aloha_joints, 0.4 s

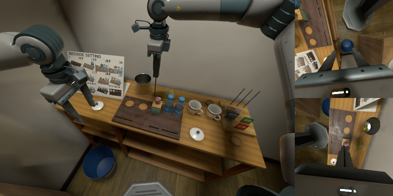R joints 111 25 -99 99 -72 88 3, 586 -77 319, 0 -1 -100, 93 -36 0, 2. L joints 96 50 -79 136 104 -98 156, 421 218 277, 0 0 -100, -93 36 0, 68. Torso joints 731. Base. Camera 135 -4 654, 67 -5 -74, -7 -100 0
[1.676, 0.874, -1.380, 2.370, 1.813, -1.709, 2.721, 0.53, 1.933, 0.429, -1.722, 1.721, -1.250, 1.532, 0.058, 0.02, 0.731, 0.000, 0.000, 0.000]

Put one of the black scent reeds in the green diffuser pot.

[1.674, 0.875, -1.381, 2.372, 1.811, -1.707, 2.722, 0.53, 1.838, 0.425, -1.784, 1.767, -1.354, 1.432, 0.099, 0.00, 0.732, 0.000, 0.000, 0.000]
